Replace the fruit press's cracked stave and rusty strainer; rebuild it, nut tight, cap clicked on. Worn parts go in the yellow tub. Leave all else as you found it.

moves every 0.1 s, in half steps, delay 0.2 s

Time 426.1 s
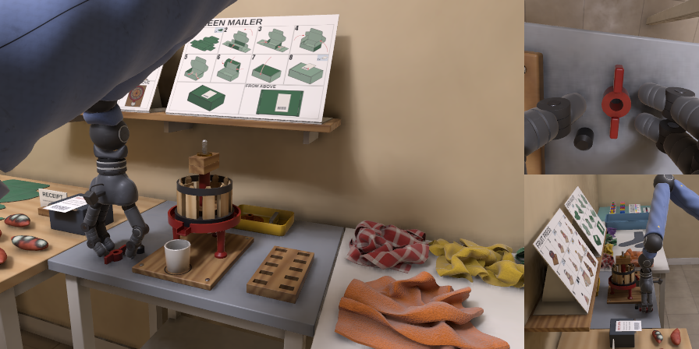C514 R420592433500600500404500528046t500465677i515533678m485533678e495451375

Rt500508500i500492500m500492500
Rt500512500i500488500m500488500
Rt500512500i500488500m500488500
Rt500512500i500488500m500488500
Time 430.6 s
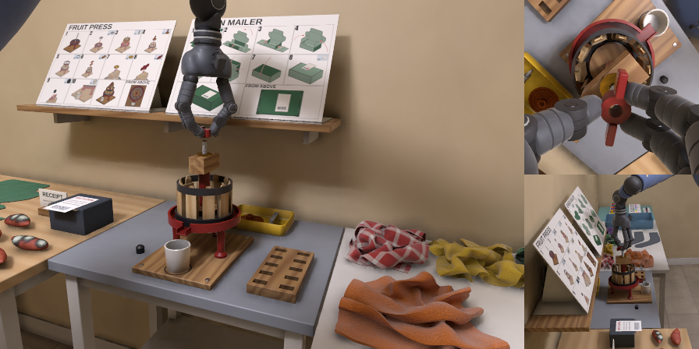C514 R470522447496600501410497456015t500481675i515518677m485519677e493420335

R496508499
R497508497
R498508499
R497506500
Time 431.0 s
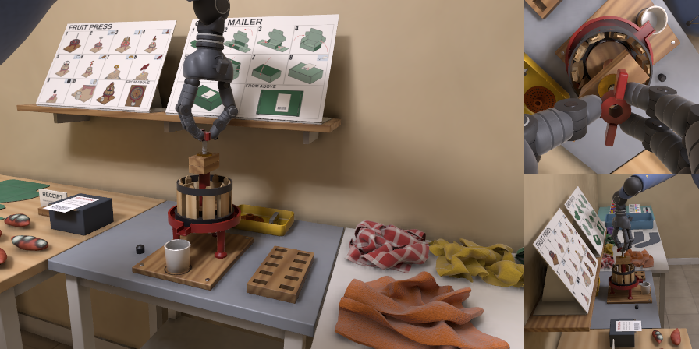C514 R470524447495600501410496456015t500481675i515518677m485519677e495421335

R497506500
R496506499
R496506499
R497502500
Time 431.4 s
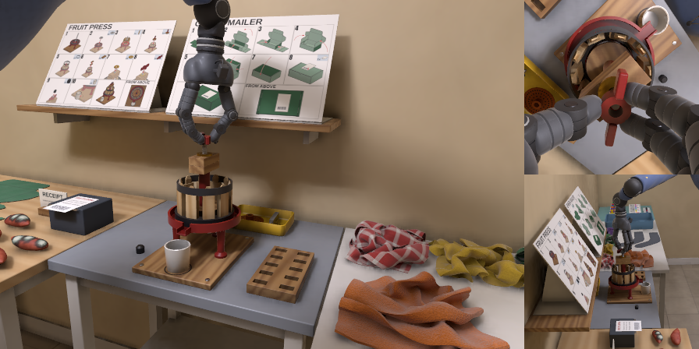C514 R470526447495600501410496456015t500481675i515518677m485519677e496422335

hold
hold
R497498497500516500500
R497498497500532500500
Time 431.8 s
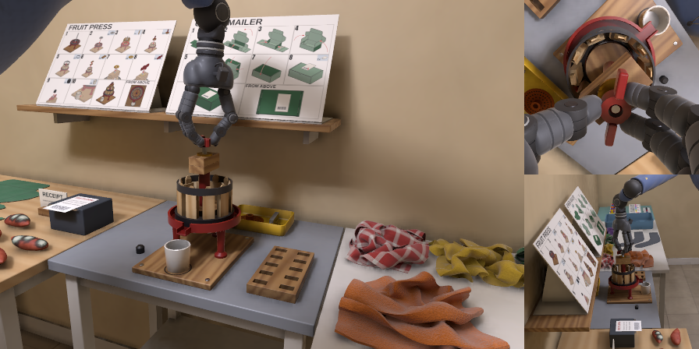C514 R470527447495600501410496456015t500481675i515518677m485519677e497422336

R497498497500540500500
R497496497500540500500e513512500
R497496497500540500500
R497496497500540500500
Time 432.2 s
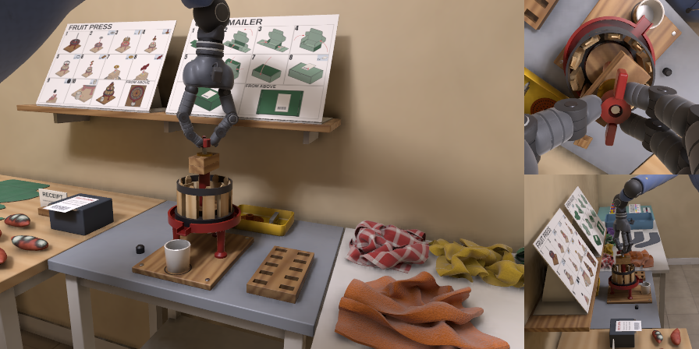C514 R470527447495600502403496477015t500481675i515518677m485519677e500424335

R497496497500540500500
R497496497500540500500
R496496499500540500500e510508503
R496496499500538500500t500517493i500486494m500484493
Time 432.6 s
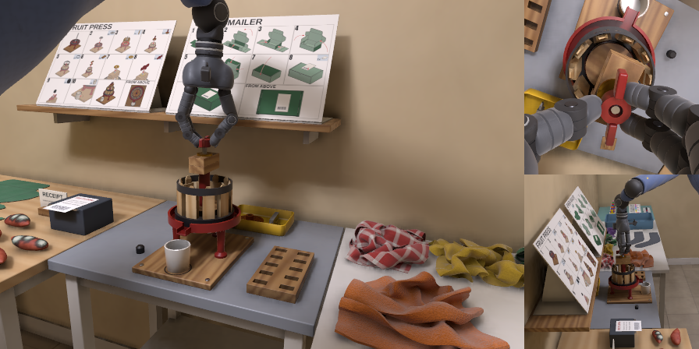C514 R470527446496600504400496506015t500481675i515518677m485519677e503427335

R496496499500524500500t500506498i500495498m500494498
Rt500499500i500501500m500501500
Rt500498500i500502500m500502500
Rt500497500i500503500m500503500
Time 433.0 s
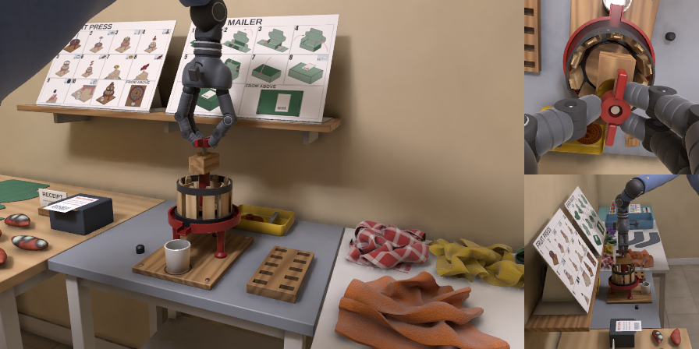C514 R469527446497600504404495527016t500480675i515518677m485519677e504428335

Rt500497500i500504500m500504500
Rt500486500i500515500m500513500
Rt500479501i500523501m500520501
Rt500475501i500526501m500525501
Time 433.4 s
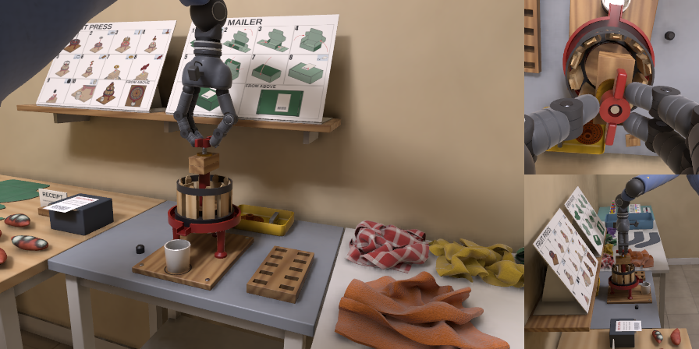C514 R469527446496600504404495527025t500476675i515522677m485524677e504428335

hold
Ri500509500
hold
R494498498498500499500t500498500
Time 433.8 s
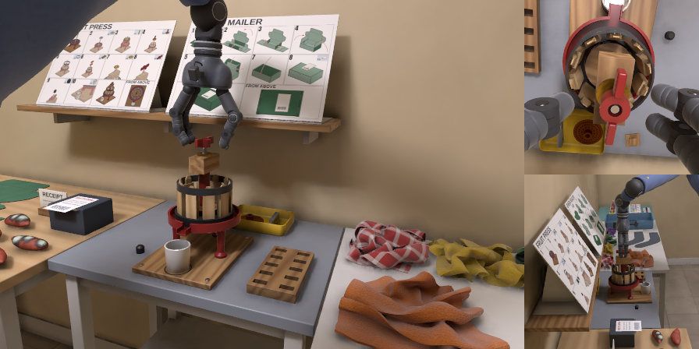C514 R469527446496600504404495527076t500450677i515549678m485548679e504428335

R472494493495500496500t500499500
R446492487492500494500
R426492480492500494500
R420496481e475490515
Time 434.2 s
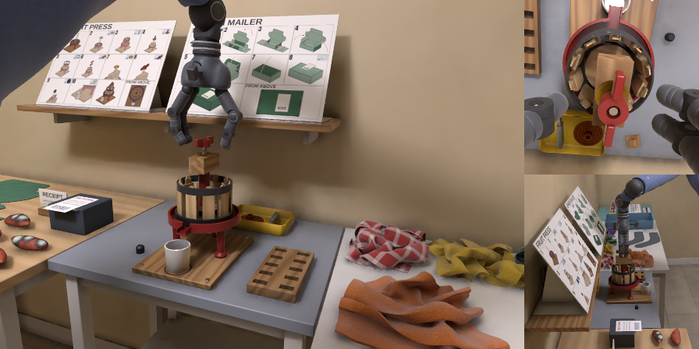C514 R466527445498600502404497527079t500448677i515550678m485550678e500426338

R424498505e474496528
R435500538e467502550
R464500566e462508562
R497502576e467512559
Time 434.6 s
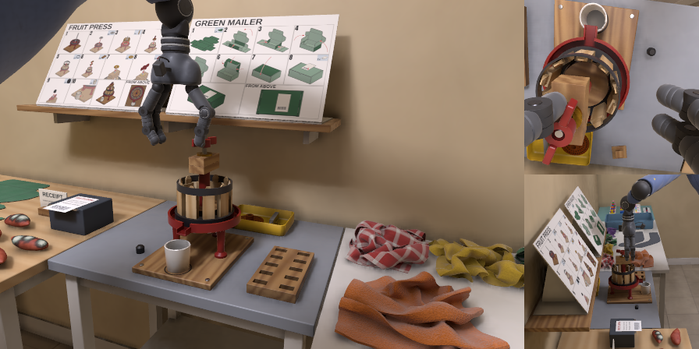C514 R451526444500600500404500527081t500447677i515550678m485550678e493424344

R537502562e485514537
R565500535t500501500e505512512
R573498496e529508480
R564498460e542502455
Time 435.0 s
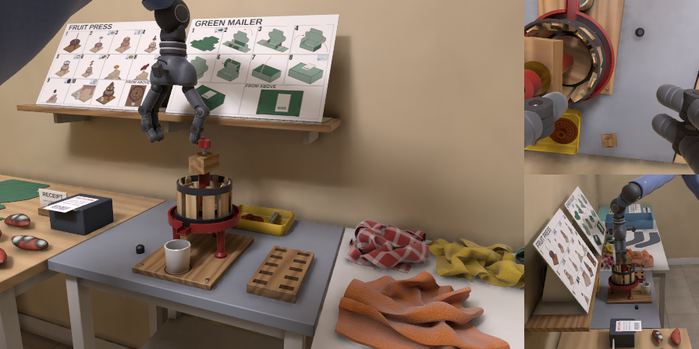C514 R453527458500600499404500527079t500449676i515550678m485550678e488426352

R532498433t500499500e545496442
R495498424t500498500e537496442
R455498438e519496464
R431500464e502498491
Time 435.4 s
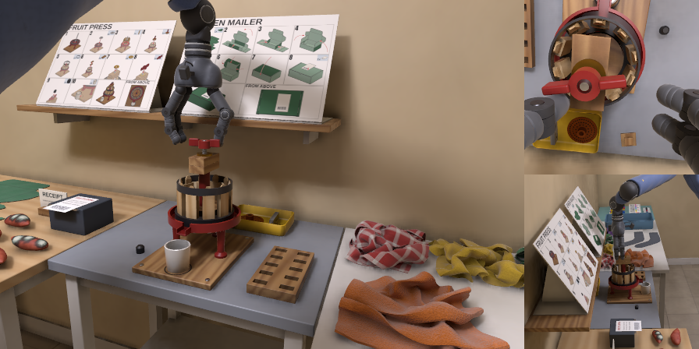C514 R464527449500600500404499527079t500449676i515550678m485550678e497425341

R422498503e480498528
R431500537e467502550
R461500564e463508560
R490500572t500502500e466512557
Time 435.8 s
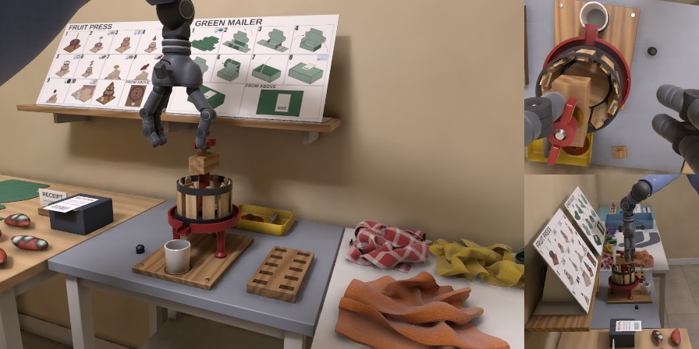C514 R451527444500600500404500527081t500446677i515550678m485550678e493424344

R503500549e481510536
R500498518
hold
hold
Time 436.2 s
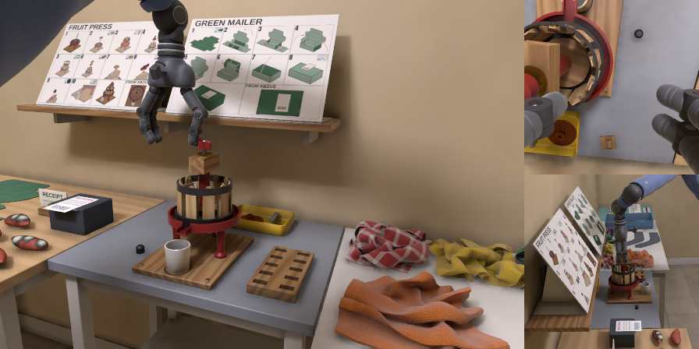C514 R449528456500600499404500527080t500448677i515550678m485550678e488425352

hold
hold
R497500500
R496500499
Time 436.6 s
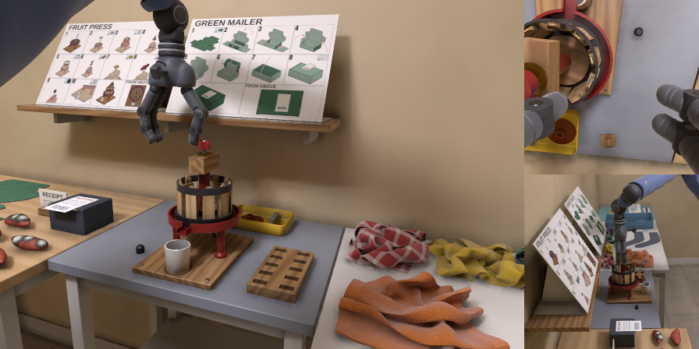C514 R449528456500600500404500527080t500448677i515550678m485550678e488425352

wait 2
R497498500
hold
R515498507
R544498518
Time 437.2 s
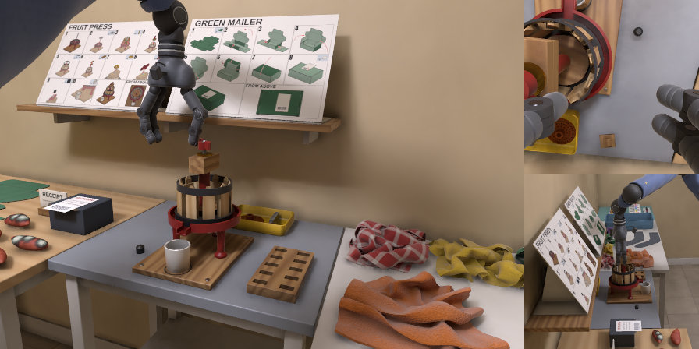C514 R449528456500600500404500527080t500448677i515550678m485550678e488425352

R566500511t500499500
R571500483
R552500449e541498451
R518498427t500498500e540492439
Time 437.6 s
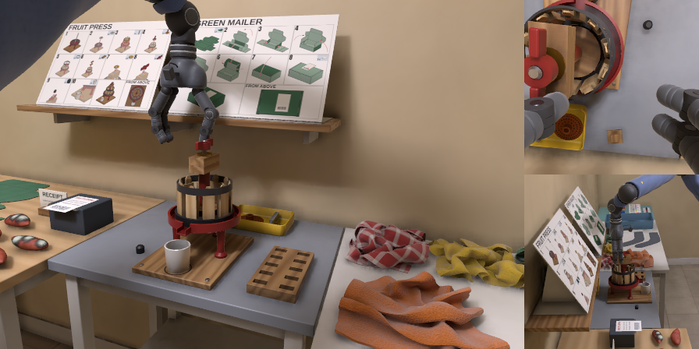C514 R459528458500600499404500527079t500449676i515550678m485550678e492427350

R479496428e529492449
R445498444e512496473
R427500479e492498506
R422500516e474500538
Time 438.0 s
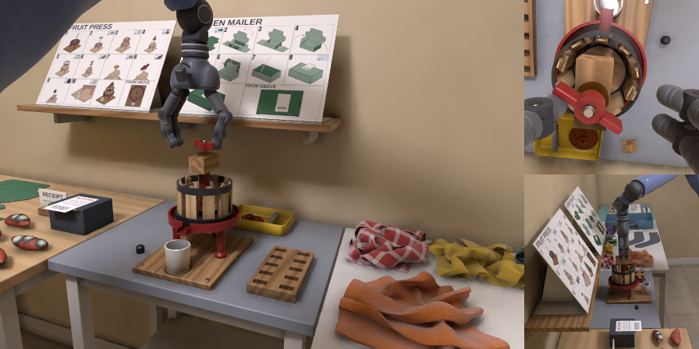C514 R461528444500600501404500527081t500447677i515550678m485550678e498425339

R440500551e463504558
R472502572t500502500e462510562
R513500573e474514551
R548500555t500502500e492514529
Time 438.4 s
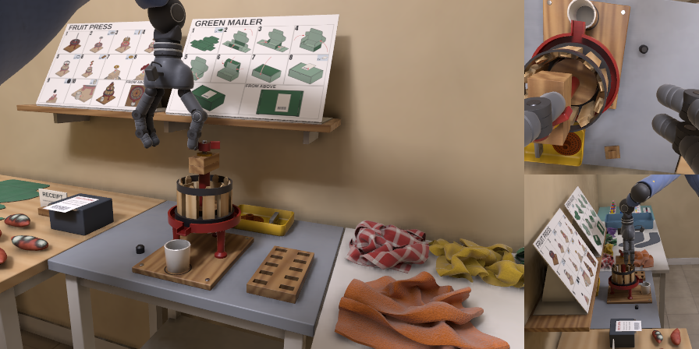C514 R448529449500600500404500527082t500446677i515550678m485550678e490425349

R568498522e514510501
R572498484e533504473
R553498451e543500450
R523500428e544498440
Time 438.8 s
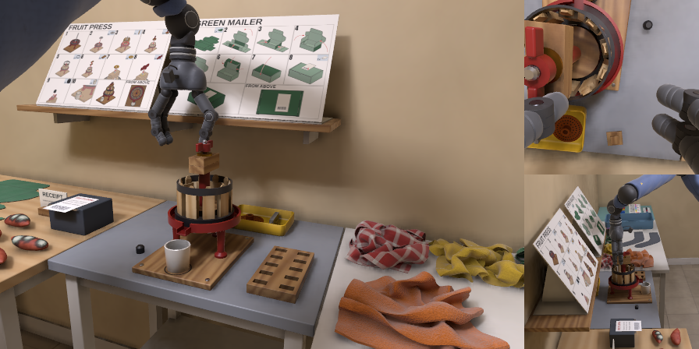C514 R458529458500600499404500527079t500449676i515550678m485550678e491426350

R484498428e532496449
R449498443e514494470
R425500475t500499501e493496502
R420500512e474500535
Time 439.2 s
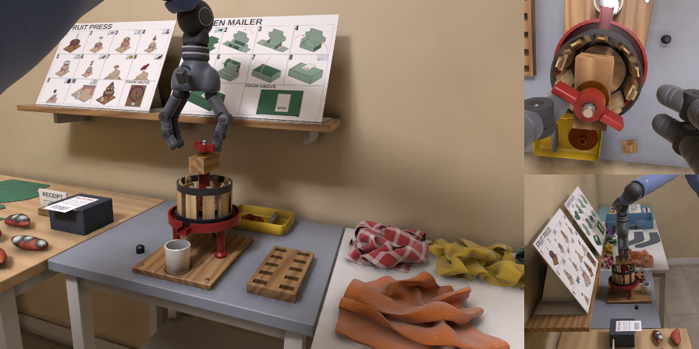C514 R462530445500600500404500527080t500448677i515550678m485550678e498425339

R439500546e464506556
R470500571t500502500e464510563
R508500572t500502499e474512554
R545500558t500502499e489514532
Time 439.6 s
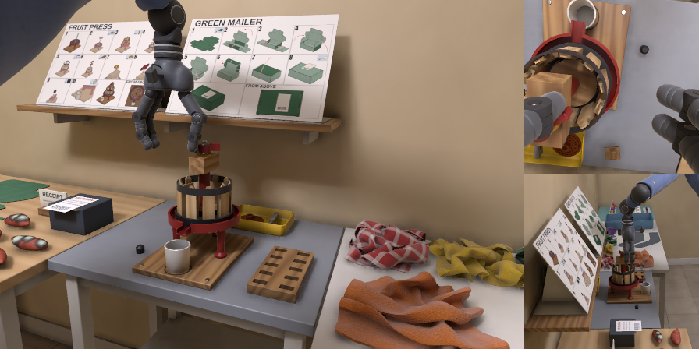C514 R448530449500600500404500527081t500446677i515550678m485550678e490425349

R567498526e512512505
R573498487e532506474
R557498453e542500452
R527500429t500498500e544498440
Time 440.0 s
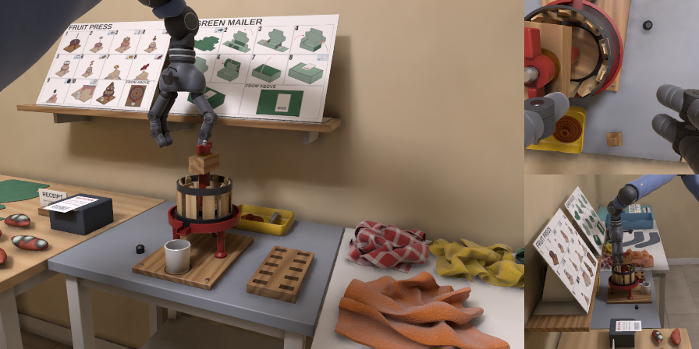C514 R458530458500600499404500527078t500450676i515550678m485550678e491426350

R502498437e532496451
R494496466t500498500
hold
Rt500499500
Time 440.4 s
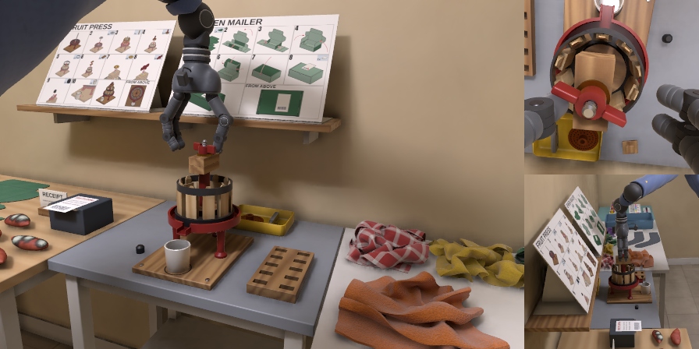C514 R464530447500600500404500527079t500449676i515550678m485550678e497426341

hold
hold
Rt500501500
R500496497
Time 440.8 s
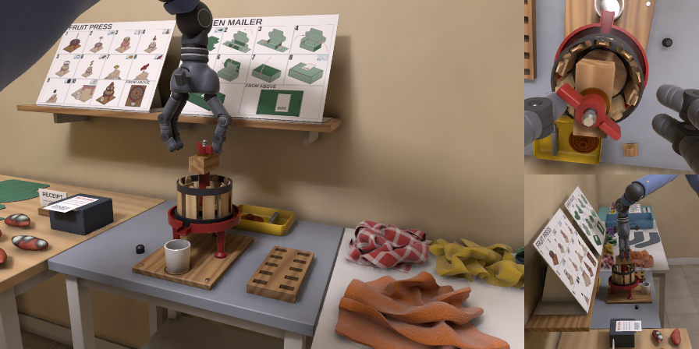C514 R464530446500600500404500527080t500447676i515550678m485550678e497425341

hold
hold
R496498499
hold
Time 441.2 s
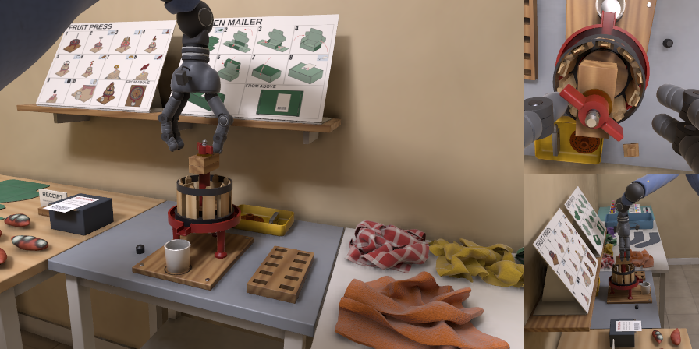C514 R464530446500600500404500527080t500448676i515550678m485550678e498425340

hold
R494498495
R491498492
R489496491
R488496490
R488498490
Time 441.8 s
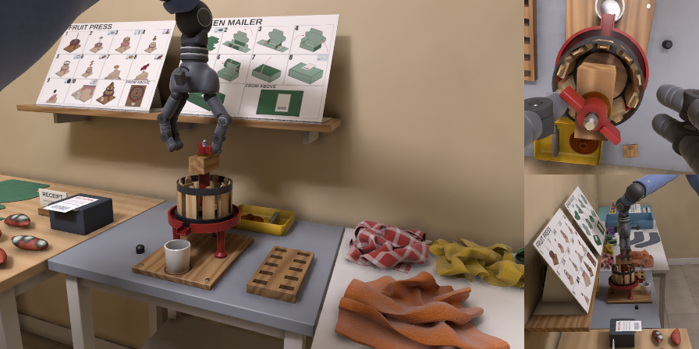C514 R463530445500600500404500527080t500448676i515550678m485550678e498425340

R488498493
R488498493
R488498493
R487496494
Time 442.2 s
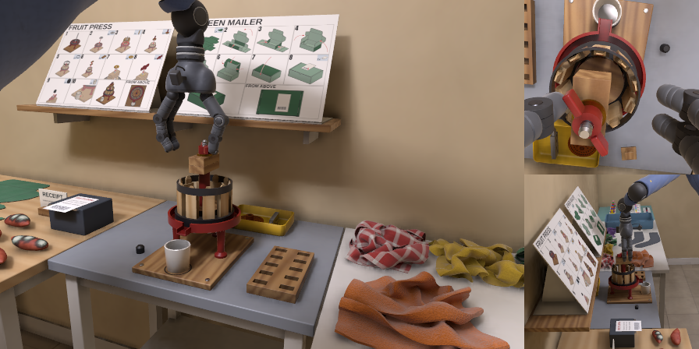C514 R462530443500600500404500527080t500448676i515550678m485550678e498425339

R487496494
R484498494
R484498494
R484498494
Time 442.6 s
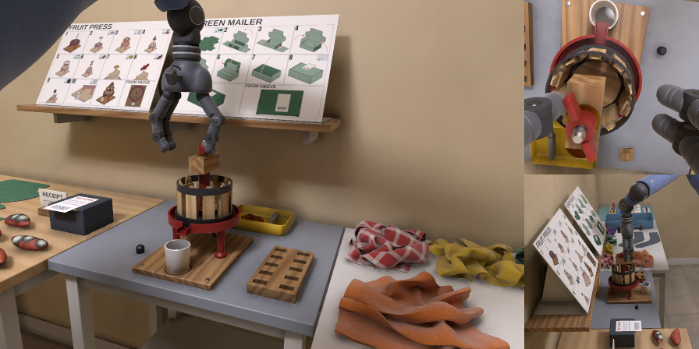C514 R460530442500600500404500527082t500446676i515550678m485550678e498425339

R484498497t500504501
R483498499
R483498499t500507500
R480498499t500509500
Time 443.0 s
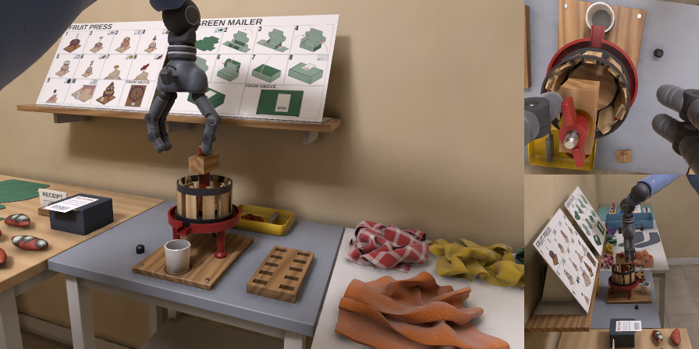C514 R458530442500600500404500527085t500443677i515550678m485550678e498425339

R480498499t500510500
R480498502t500512500
R480498502t500514499
R477498502t500516499
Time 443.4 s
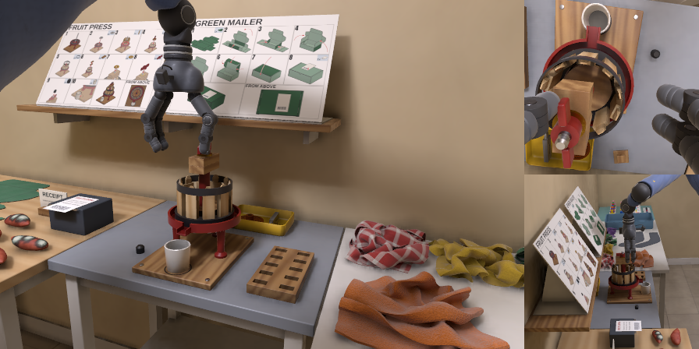C514 R456530442500600500404500527087t500441677i515550678m485550678e497425339

R476498504t500518499e496502507
R498498499500500500500t500521499e506504499
R504496498t500524499
Rt500524498
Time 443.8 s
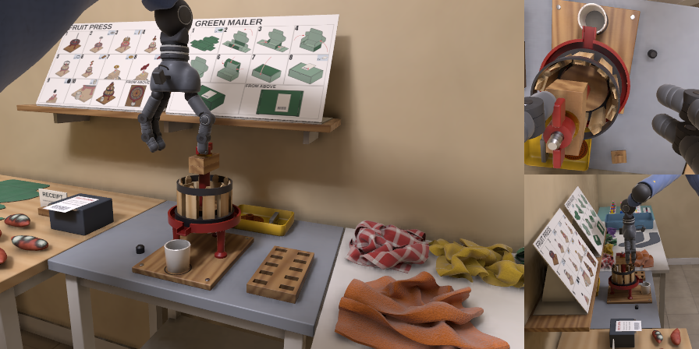C514 R454530442501600500404501527091t500437676i515550678m485550678e496424340

Rt500522498
hold
Rt500521498
R493490499t500522498
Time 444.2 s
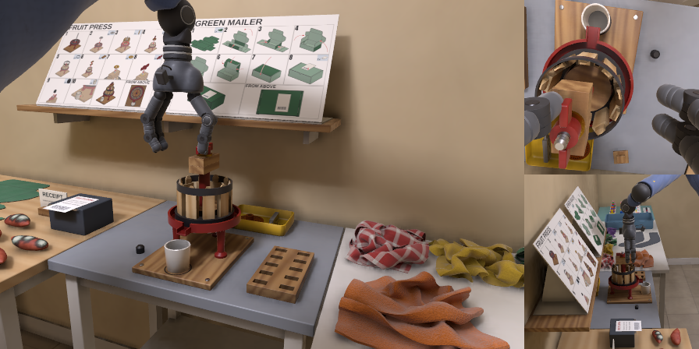C514 R456530441500600500404501527083t500445677i515550678m485550678e497425340

R502482494t500522497
R506466492
R502448494
R491450498500496497500t500501500i500492500m500492500
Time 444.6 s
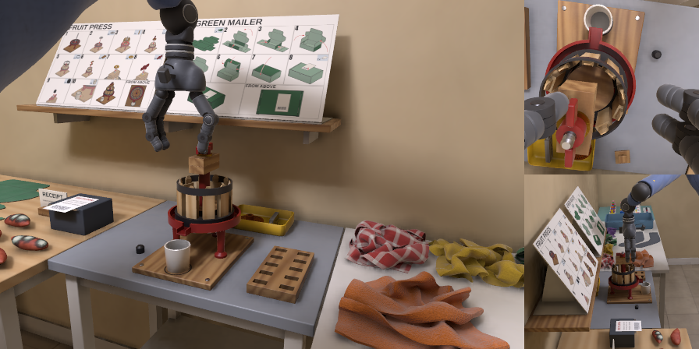C514 R458528441500600500404500527074t500454676i515550678m485550678e498424337

R485470503500490497500t500488502i500488500m500488500
R474492507498482499500t500486502i500488500m500488500
R460512511498476499500i500488500m500488500
R451534512500470497500i500488500m500487500e484504529
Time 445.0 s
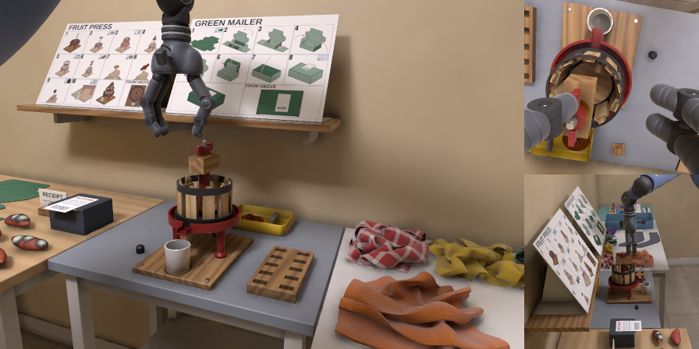C514 R455521441501600500402501520065t500453676i515540678m485540678e493421337

R452552508501466498500t500504500i500499500m500498499e494510529
R459566503500464500500t500516498i500494498m500494498e507518529
R467574499500462503500t500507500i500495500m500495500e514526530
R468576497500462503500t500510500i500496500m500496500
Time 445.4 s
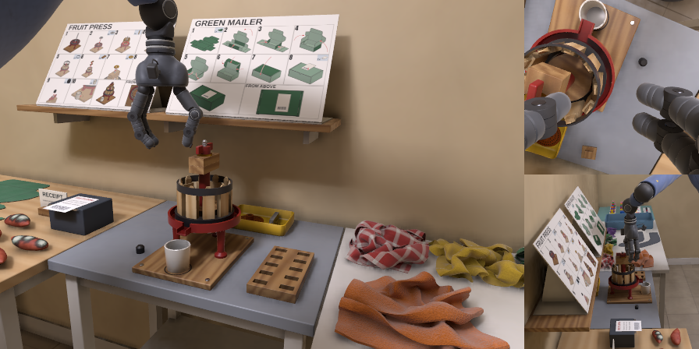C514 R446531443502600500400502496054t500456676i515532678m485532678e491422343

R466574498502462501500t500510501i500497501m500497501
R462574500500462500500t500511500
R463574501500462500500t500509498i500490498m500491498
R469574500500464500500t500502500i500499500m500499500e501526540
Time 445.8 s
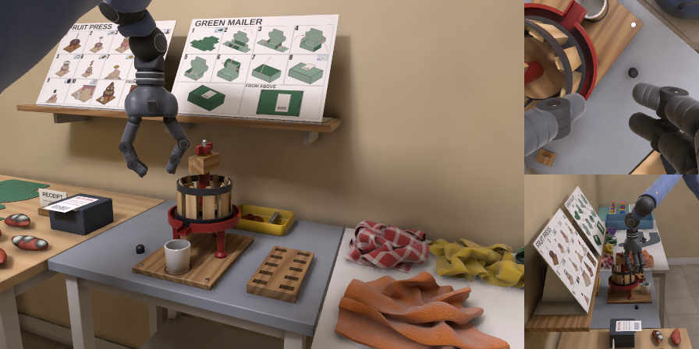C514 R439548442502600500405502468036t500469676i515527678m485527678e492427351

R472576500502464501500t500501501m500501500e500526538
R473578498500462503500m500504501e504530539
R476580498500462503500e505536541
R480578496500464503500e507538539
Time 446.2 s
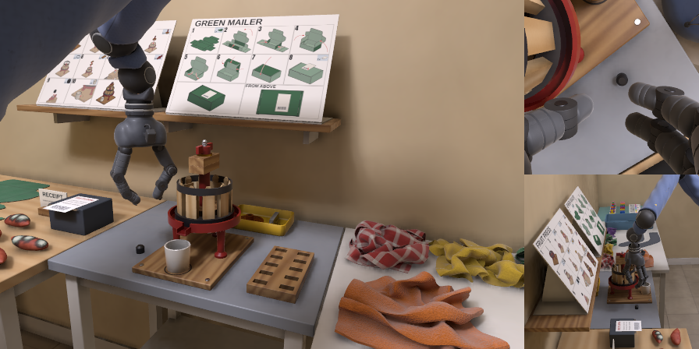C514 R433564443501600500417501444031t500472677i515525678m485525678e491432359

R485574496500466503500e506538536
R491562498502474501500e509534530
R494550498502484501500e508528525
R496532499
